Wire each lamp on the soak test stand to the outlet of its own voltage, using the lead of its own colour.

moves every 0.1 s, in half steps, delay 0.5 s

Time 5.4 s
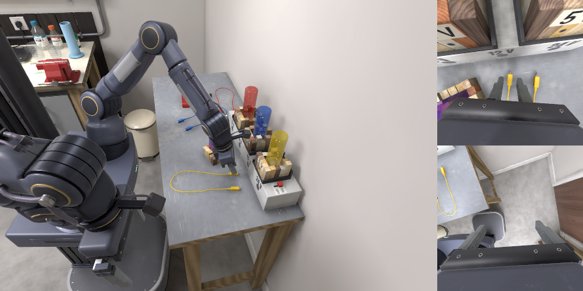C544 R464618299514599501503500400110e378558308 L521681403534594501502500400028e456574441

hold
hold
hold
L497500501500500500472
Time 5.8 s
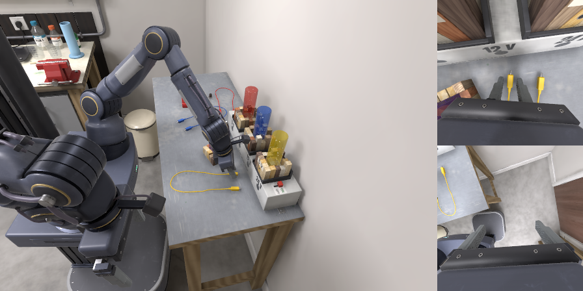C544 R464618299514599501503500400110e378558308 L521687403534594501502500400028e458576439

hold
hold
hold
hold
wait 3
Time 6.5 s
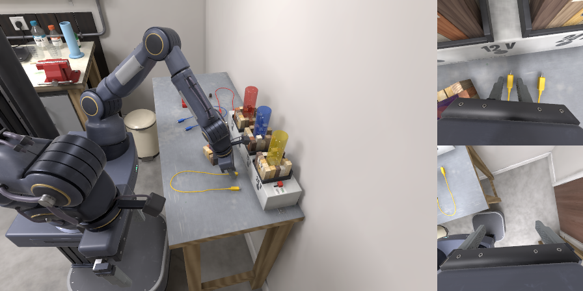C544 R464618299514599501503500400110e378558308 L521687403534594501502500400028e458577439

L499486502
L497462501e487486520
L496434502
L498410506500496500500
L500394507500494500500
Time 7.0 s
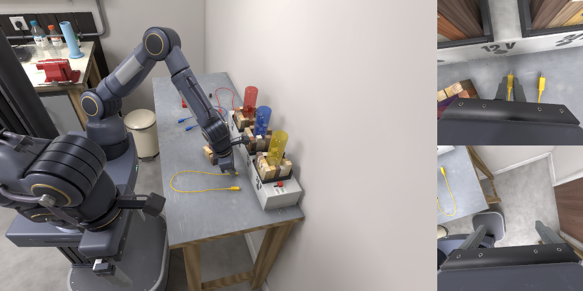C544 R464618299514599501503500400110e378558308 L521687403534594501502500400012e458577439

L498388506500494500500
L490394515500494500500
L478400526500494500500
L458420542500494500500
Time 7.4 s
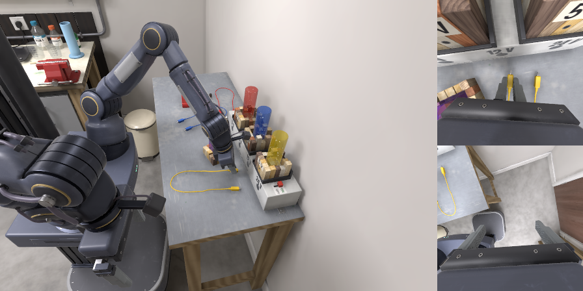C544 R464618299514599501503500400110e378558308 L521680403534594501502500400012e455574442

L436448561500494500500
L422480571500494500500
L420506574500492500500
L425524578502492501500
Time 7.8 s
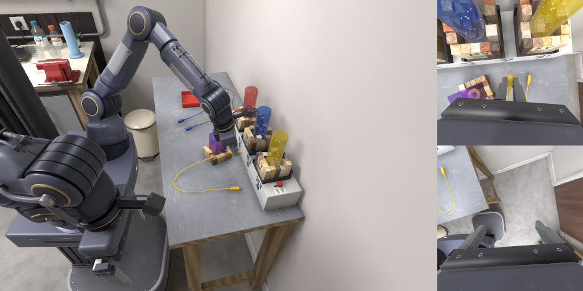C544 R464618299514599501503500400110e378558308 L520656405534594502506500400012e445566448

L433534580502494501500
L451544585500494500500
L478554588500494500500
L506560585499494502500
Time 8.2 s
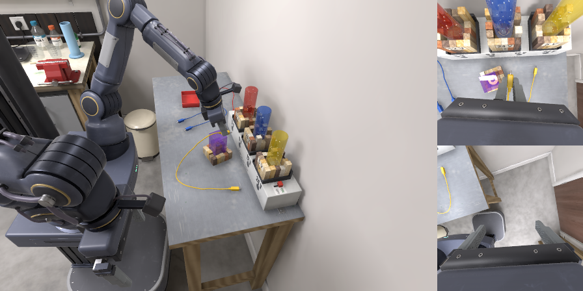C544 R464618300514599501503500400110e378558308 L508644417535594503511500401012e429558457

L533562577500492500500
L550566569500492500500
L555568562500494500500
L553564551501494498500e571538513
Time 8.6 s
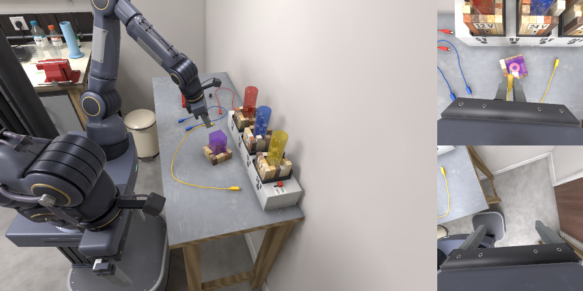C544 R464618300514599501503500400110e378558308 L494651434534594506516500401012e416555465

L543554533
L531538518501498498500
L522516507
L512500503
